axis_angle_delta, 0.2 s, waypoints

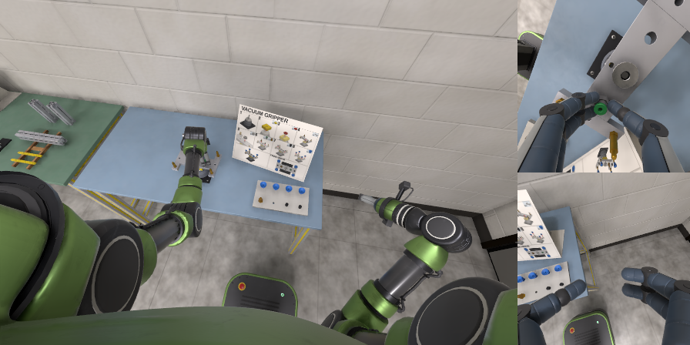R 443 -330 332, 59 -13 -80, -20 -98 1, 44, tips 0 -31 129, 12 30 131, -12 30 131. L 629 370 129, -8 -4 -100, 88 46 -9, 11, tips 0 14 145, 12 -14 146, -12 -15 146. Base. Camera 101 12 969, 51 9 -85, 18 -98 0

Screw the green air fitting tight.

right position: 0.0 -0.1 0.0; rotation: 0.28 -0.44 0.85 0.9; gripper: 4.4; thumb: 0.0 0.0 0.0; index: 0.0 0.0 0.0; middle: 0.0 0.0 0.0
left position: 0.0 0.1 0.0; rotation: -0.03 -0.40 -0.92 1.0; gripper: 1.8; thumb: 0.0 0.4 0.1; index: 0.0 -0.4 0.0; middle: 0.0 -0.4 0.1
base: 0.0 0.0 0.0
